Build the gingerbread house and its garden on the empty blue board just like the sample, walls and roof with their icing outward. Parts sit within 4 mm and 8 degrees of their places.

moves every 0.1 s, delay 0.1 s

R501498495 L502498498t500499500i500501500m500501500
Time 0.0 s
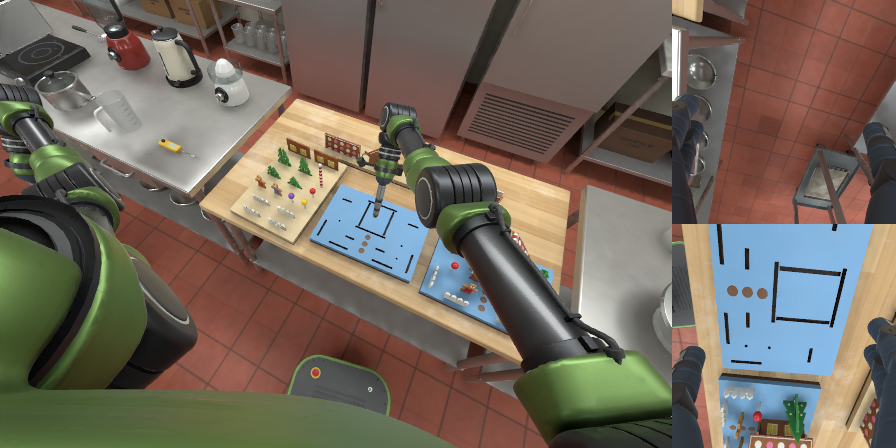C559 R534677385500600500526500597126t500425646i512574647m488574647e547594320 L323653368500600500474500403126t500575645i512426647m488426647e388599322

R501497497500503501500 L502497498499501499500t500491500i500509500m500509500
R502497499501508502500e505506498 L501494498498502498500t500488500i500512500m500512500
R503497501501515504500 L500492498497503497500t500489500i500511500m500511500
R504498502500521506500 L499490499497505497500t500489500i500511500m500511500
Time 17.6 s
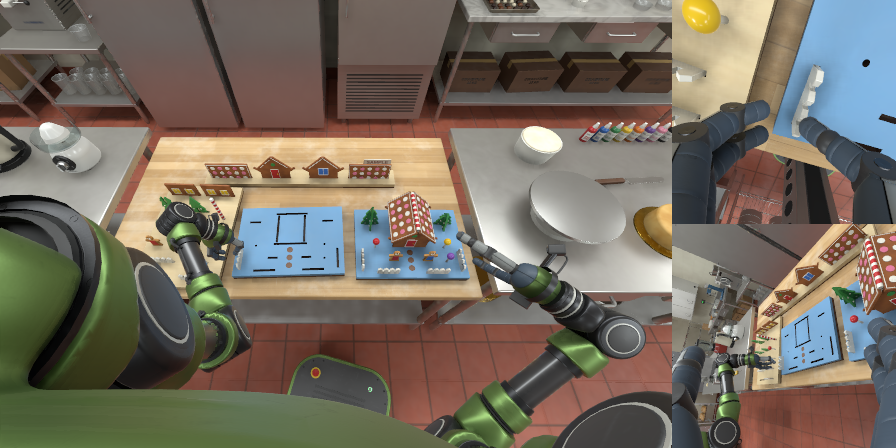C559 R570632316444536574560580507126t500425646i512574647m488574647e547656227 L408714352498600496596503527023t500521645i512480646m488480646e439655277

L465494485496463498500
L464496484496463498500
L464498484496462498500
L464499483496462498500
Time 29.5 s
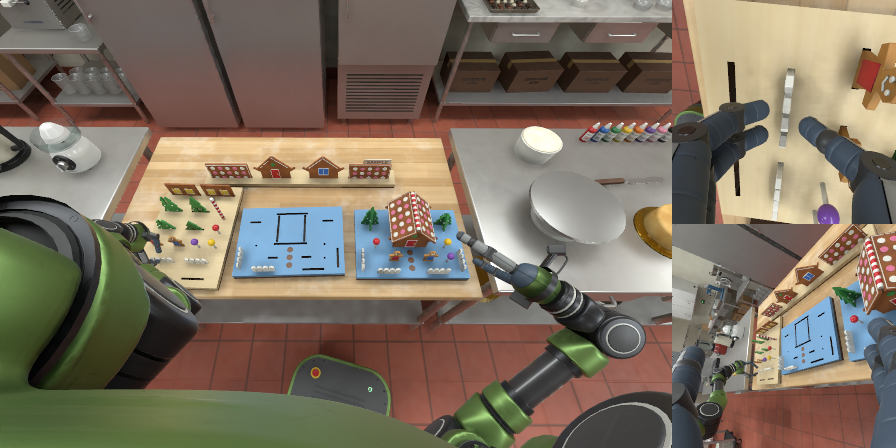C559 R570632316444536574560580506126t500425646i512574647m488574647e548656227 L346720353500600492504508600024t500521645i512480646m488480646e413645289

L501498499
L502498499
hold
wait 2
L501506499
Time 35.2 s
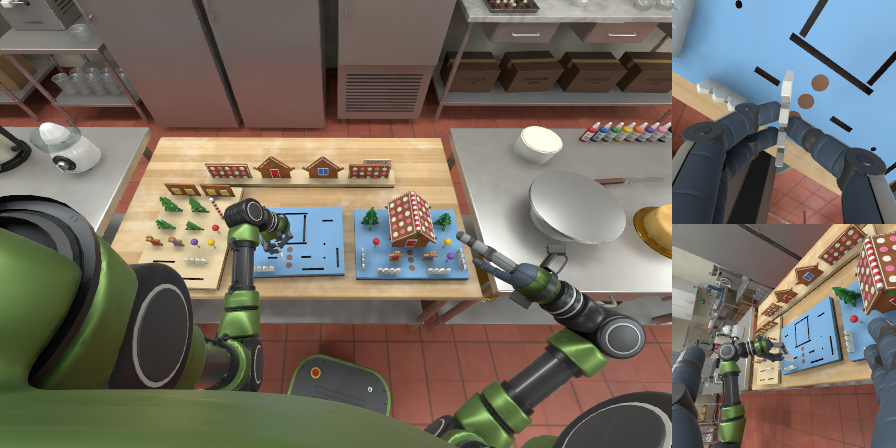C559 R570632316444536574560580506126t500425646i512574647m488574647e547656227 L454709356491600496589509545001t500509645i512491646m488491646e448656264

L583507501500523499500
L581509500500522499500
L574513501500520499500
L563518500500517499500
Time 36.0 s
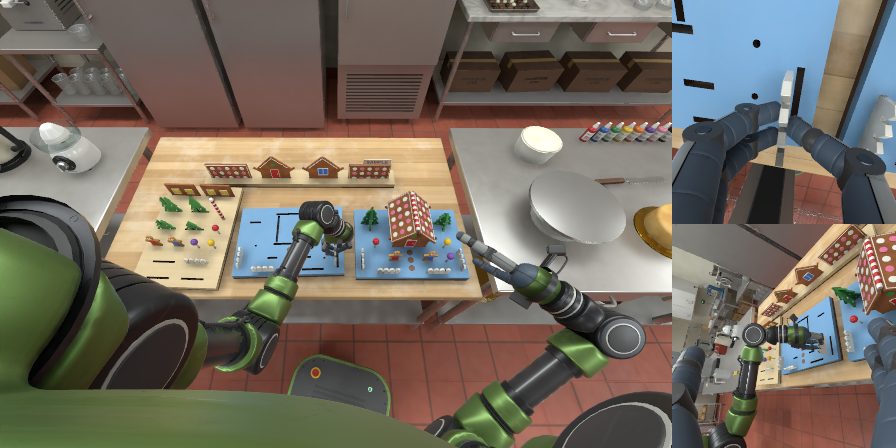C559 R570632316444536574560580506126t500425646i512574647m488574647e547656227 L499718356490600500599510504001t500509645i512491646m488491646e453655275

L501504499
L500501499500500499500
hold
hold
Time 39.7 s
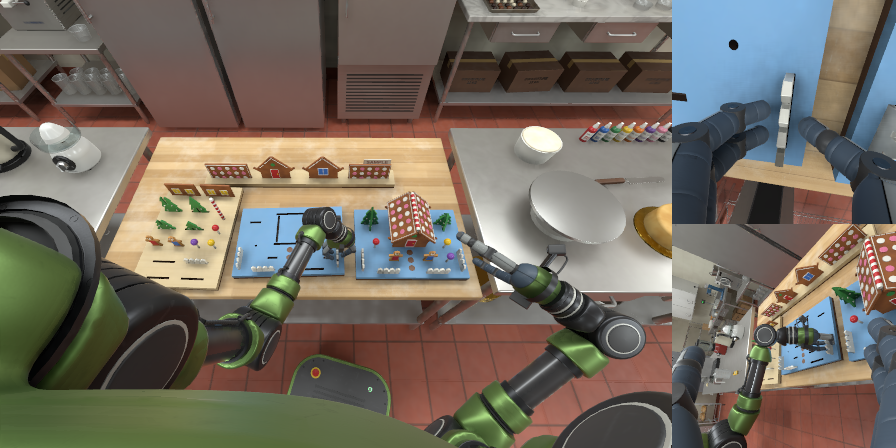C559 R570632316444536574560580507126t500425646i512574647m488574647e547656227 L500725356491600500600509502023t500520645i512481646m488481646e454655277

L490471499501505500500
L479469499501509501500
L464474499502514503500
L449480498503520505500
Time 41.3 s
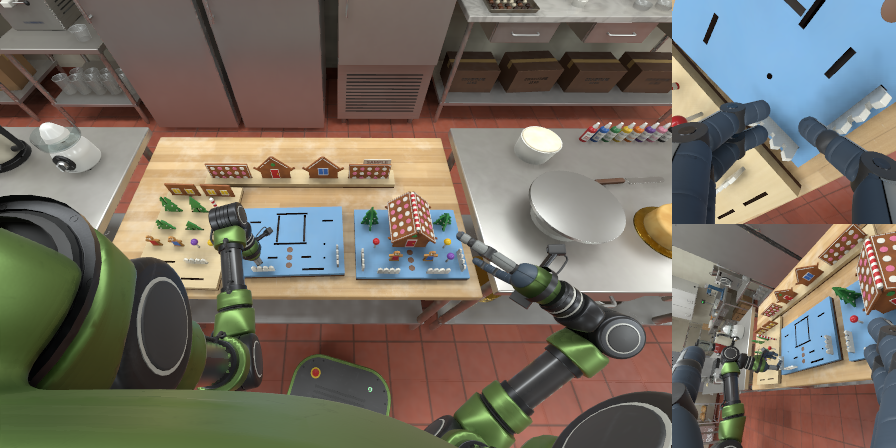C559 R570632316443536574560580507126t500425646i512574647m488574647e547656227 L425713354481592534551539423023t500521645i512480646m488480647e447656265

L420502496494530507500
L419502496490530505500
L421503496486528503500
L427504497483525500500
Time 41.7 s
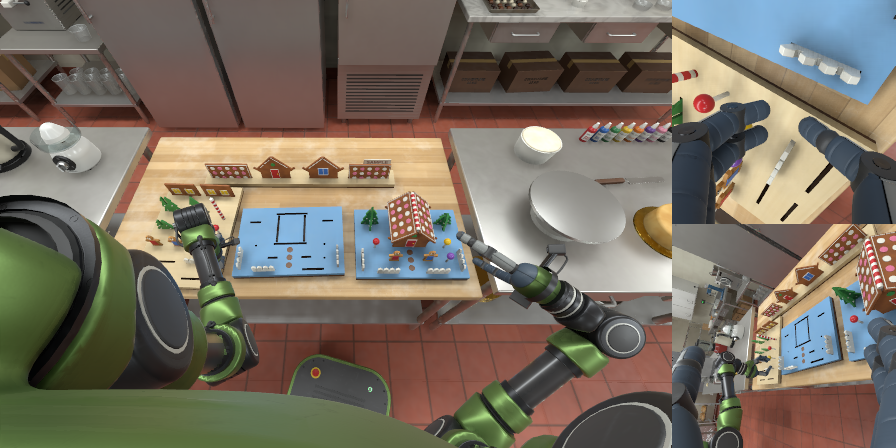C559 R570632316443536574560580507126t500425646i512574647m488574647e547656227 L400714353487593536519538409023t500521645i512480646m488480647e443656272

L440507498481519498500
L455510499481512496500
L472512499484506496500
L485511500488502496500
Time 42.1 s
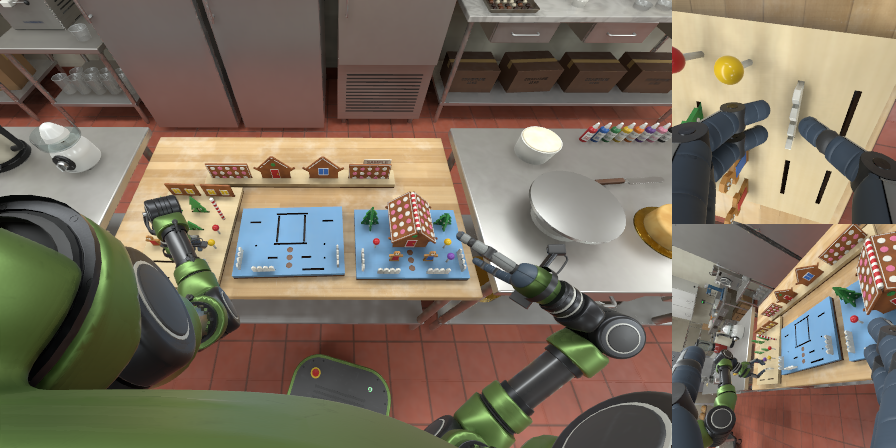C559 R570632316444536574560580506126t500425646i512574647m488574647e548656227 L379716352496598519497519402023t500521645i512480646m488480647e431651287

L494507499
L498503499497499499500
hold
hold
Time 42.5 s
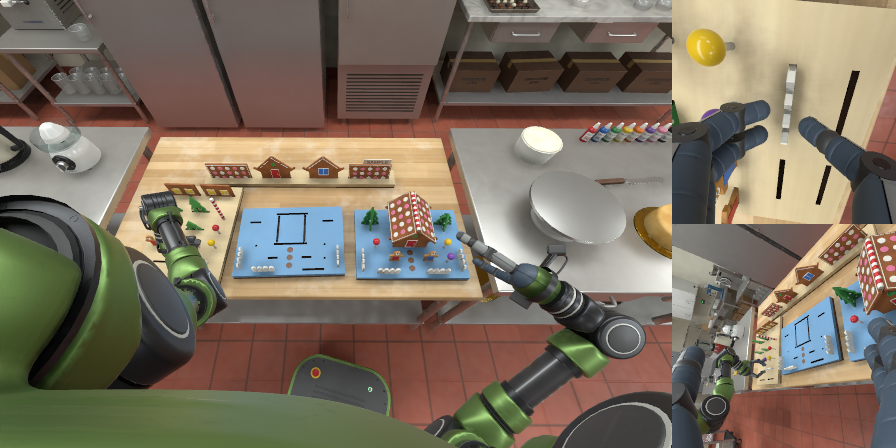C559 R570632316444536574560580506126t500425646i512574647m488574647e547656227 L375720351500600508496508400023t500521645i512480646m488480647e425647294

hold
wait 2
L501499499
L502499499
hold
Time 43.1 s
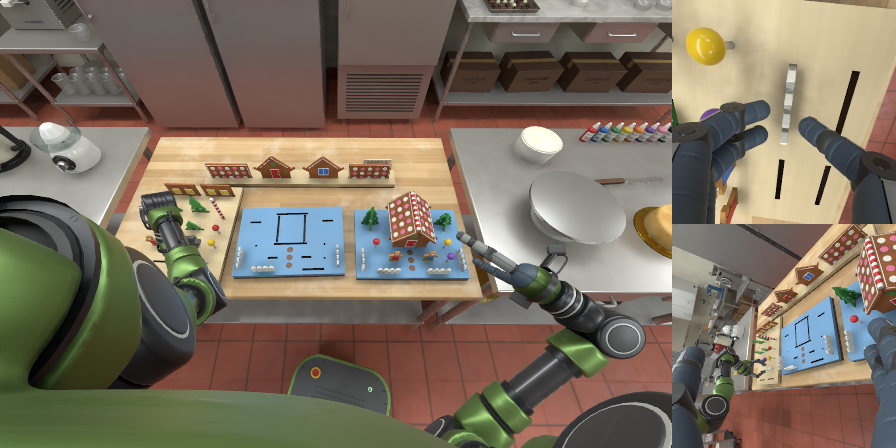C559 R570632316444536574560580506126t500425646i512574647m488574647e547656227 L375720351500600508497508400023t500521645i512480646m488480647e425647295

hold
hold
hold
L501507498
L501514498
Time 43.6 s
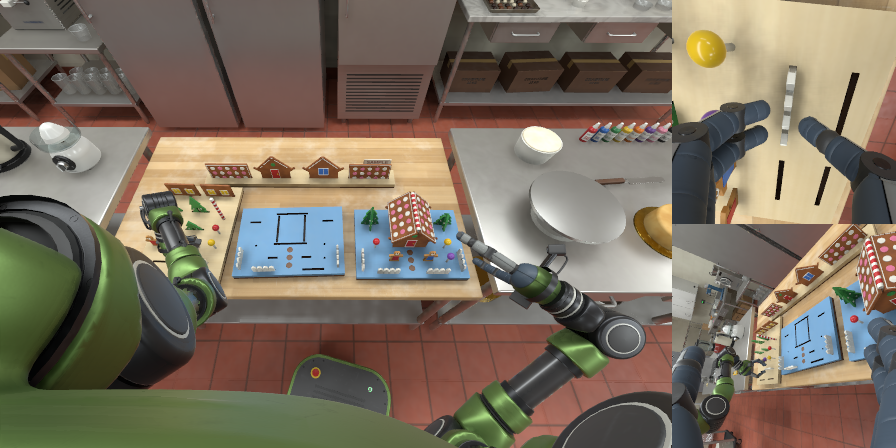C559 R570632316444536574560580506126t500425646i512574647m488574647e547656227 L376720352500600508497508400023t500521645i512480646m488480647e425647295

L501518498
L501517498
L501511499500500500500
L500506499
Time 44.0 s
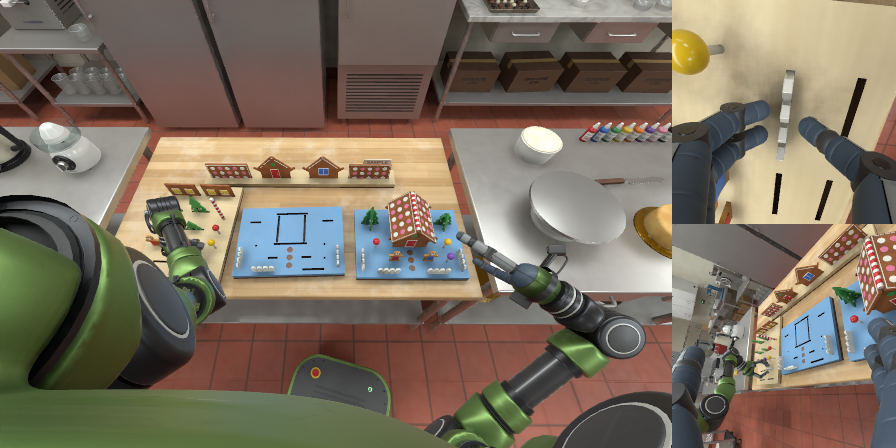C559 R570632316444536574560580506126t500425646i512574647m488574647e547656227 L376726351500600508497508400023t500521645i512480646m488480647e424647296

L500501499
Lt500497500i500504500m500504500
Lt500496500m500505500
Lt500496500i500504500m500505500
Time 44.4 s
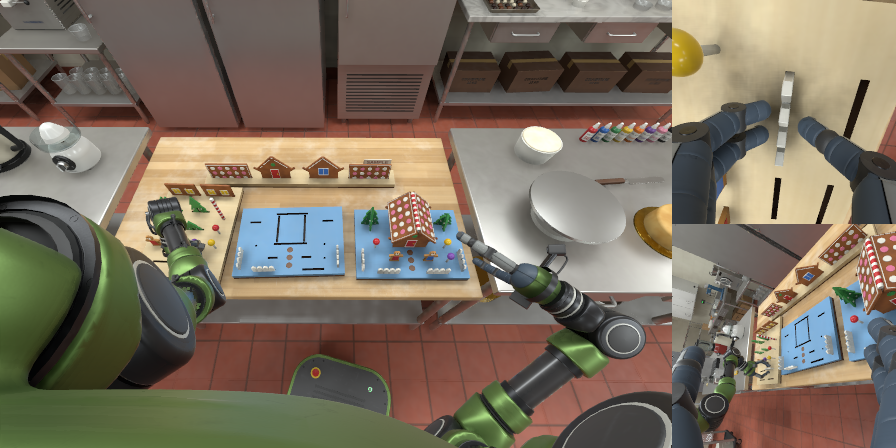C559 R570632316444536574560580506126t500425646i512574647m488574647e547656227 L376727351500600508497508400020t500519645i512482646m488482647e424646296

Lt500496500i500505500m500505500
Lt500496500m500505500
Lt500496500i500505500m500505500
Lt500496500i500505500m500505500
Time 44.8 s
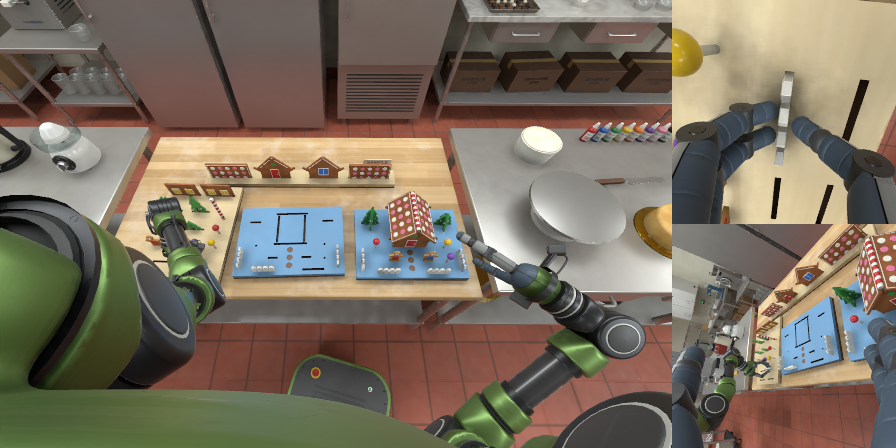C559 R570632316444536574560580506126t500425646i512574647m488574647e547656227 L376727351500600508497508400010t500514645i512487646m488487647e424646296

Lt500496500i500505500m500505500
Lt500496500i500505500m500505500
Lt500498499i500502499m500502499
Lt500492496i500506497m500506497
Lt500486493i500510495m500511495
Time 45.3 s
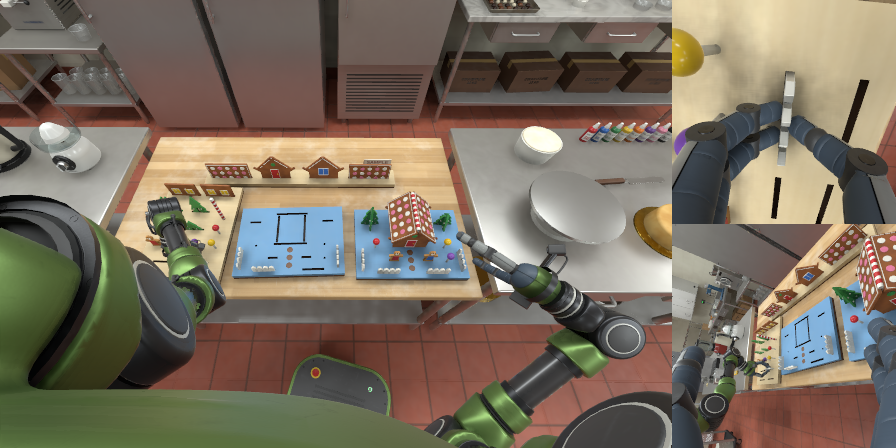C559 R570632316444536574560580506126t500425646i512574647m488574647e547656227 L376726351500600508497508400004t500512646i512491647m488491647e424646296

L501498499t500485492i500511494m500512494
L501493499t500486493i500512495m500512494
L501488499
L500483499
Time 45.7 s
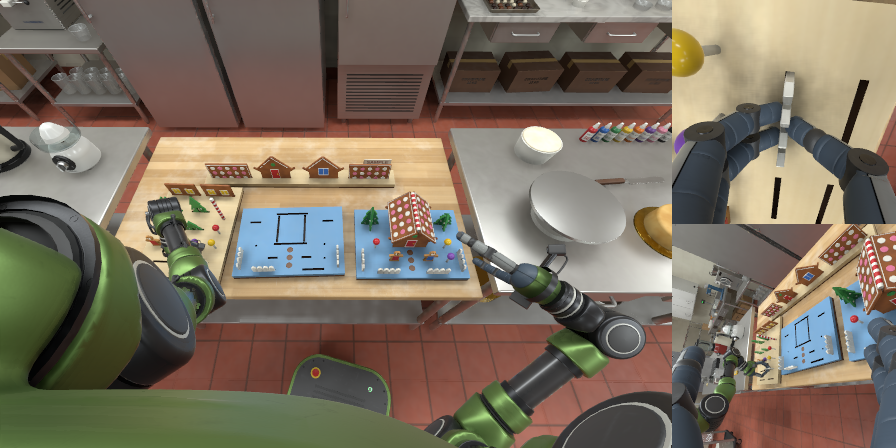C559 R570632316444536574560580506126t500425646i512574647m488574647e547656227 L376726351501600508497508400001t500510644i512492646m488492646e424647296

L500481499t500487494m500512495
L500485499
hold
hold
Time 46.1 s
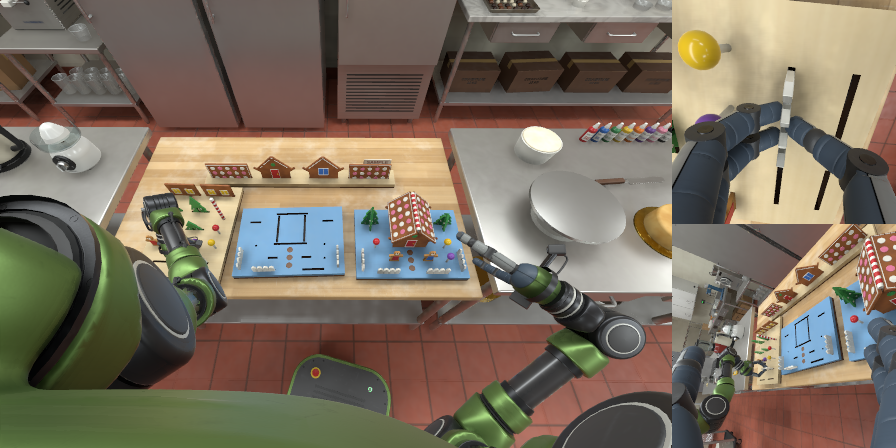C559 R570632316444536574560580506126t500425646i512574647m488574647e547656227 L376721351500600508497508400001t500510644i512492646m488492646e425647295

hold
hold
L503493499502505501500
L506487499503510502500
L513483498504517502500
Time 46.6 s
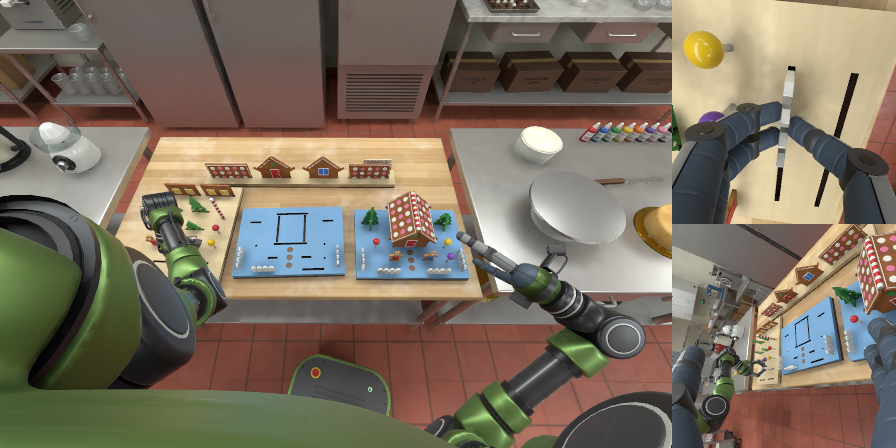C559 R570632316444536574560580506126t500425646i512574647m488574647e547656227 L376720351500600508495508400001t500510644i512492646m488492646e425647294

L521482498503523502500
L530484497502530501500
L537485497500535501500
L541486497499538501500
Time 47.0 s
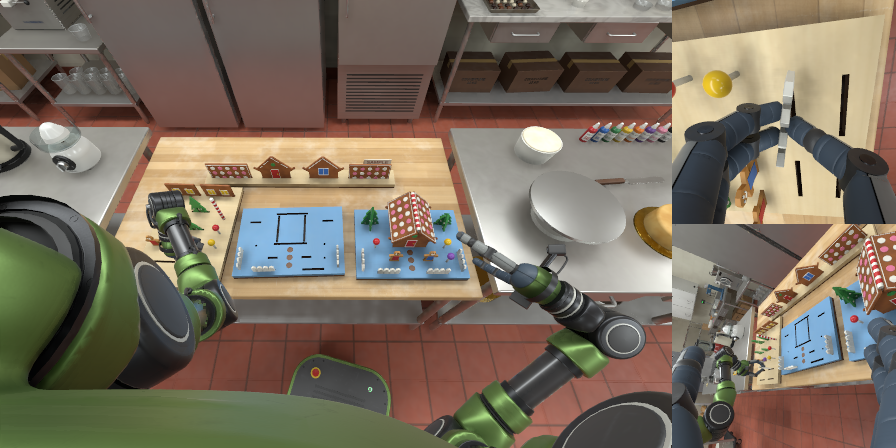C559 R570632316444536574560580506126t500425646i512574647m488574647e547656227 L382715351501599512472512405001t500510644i512492646m488492646e432651288

L544487497498539501500
L546488496498540500500
L547490496498540500500
L547491496498539500500
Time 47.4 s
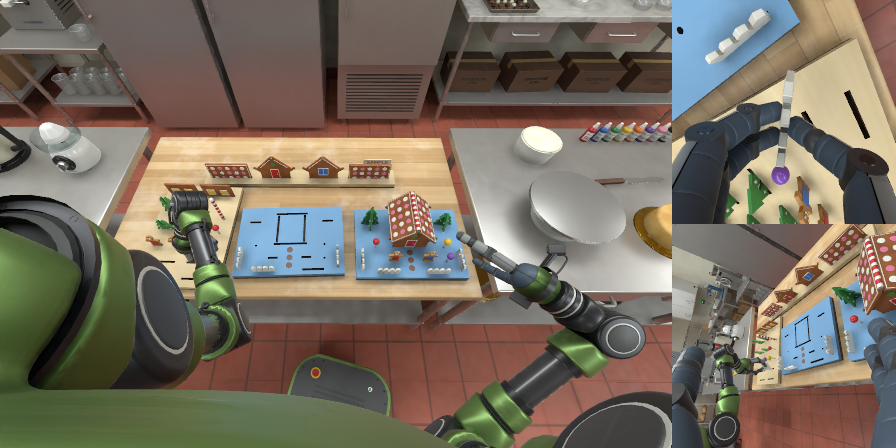C559 R570632316444536574560580506126t500425646i512574647m488574647e547656227 L396710351505599509434510426001t500510644i512492646m488492646e440654280

L547492496498538500500
L547494496499538500500
L547495496499538500500
L548496496500539500500
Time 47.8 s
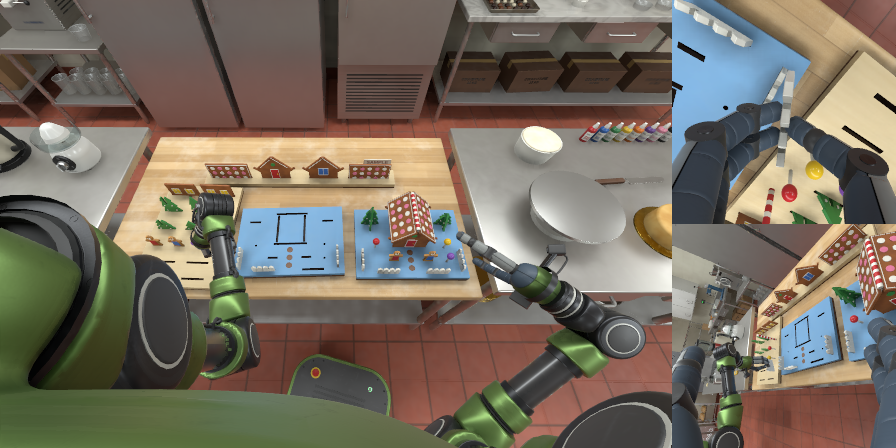C559 R570632316444536574560580506126t500425646i512574647m488574647e547656227 L411708350507600504408508461001t500510644i512492646m488492646e446656271

L548497496500539500500
L549499496500539500500
L549500496500539500500
L549501495500539500500
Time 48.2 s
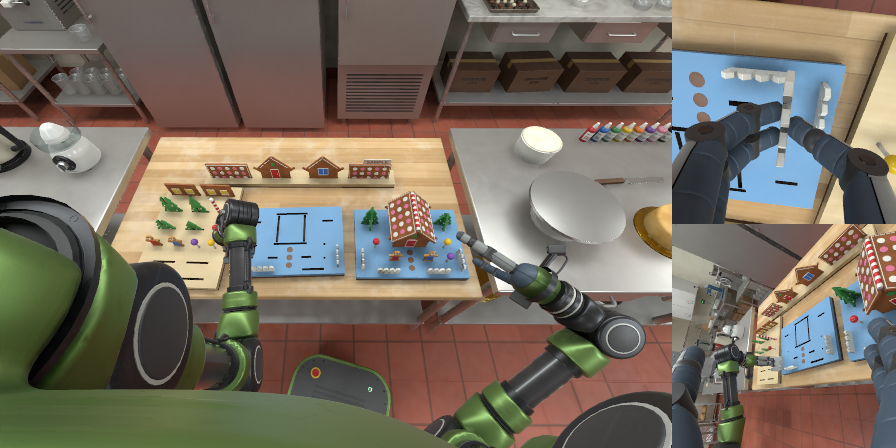C559 R570632316444536574560580506126t500425646i512574647m488574647e547656227 L427707349508600500400508505001t500510644i512492646m488492646e448656262

L548501496500539500500
L547502496500538499500
L546502496500538499500
L546504496500538499500
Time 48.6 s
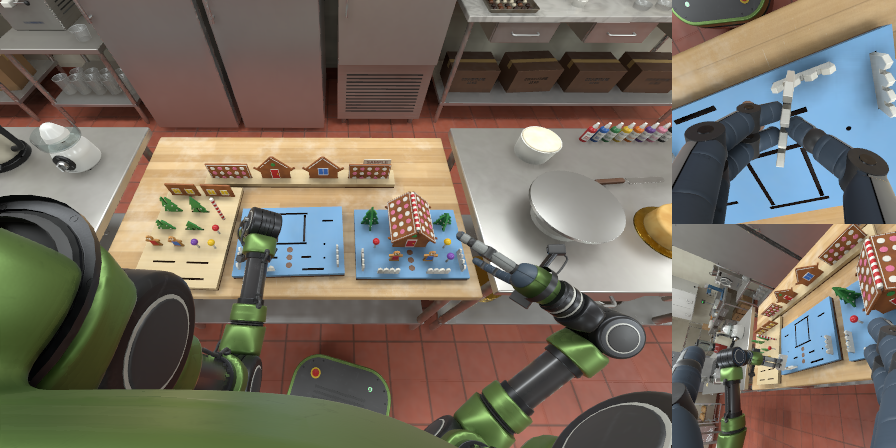C559 R570632316444536574560580506126t500425646i512574647m488574647e547656227 L443707348506600496412507548001t500510644i512492646m488492646e448656256

L547505496501539499500
L547507496501539499500
L547508496501539500500
L545511496501538500500
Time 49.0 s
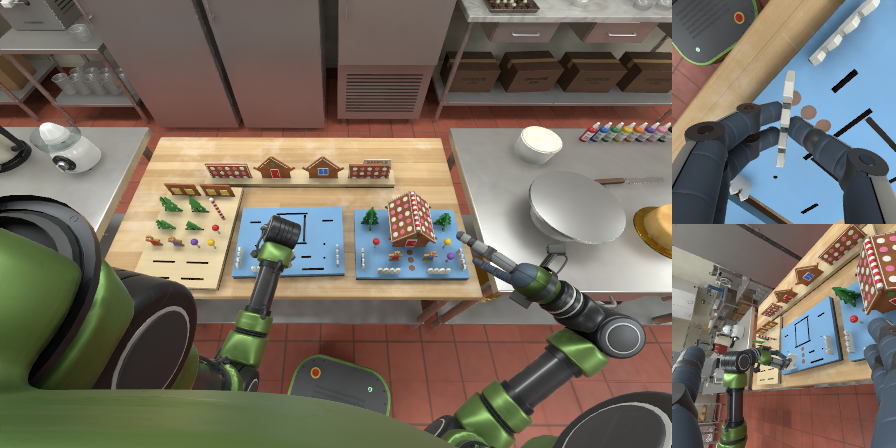C559 R570632316444536574560580506126t500425646i512574647m488574647e547656227 L459709346504600494442508581001t500510644i512492646m488492646e446656252

L542513496500536500500
L537516496500532499500
L530519497500527499500
L521520498501519499500
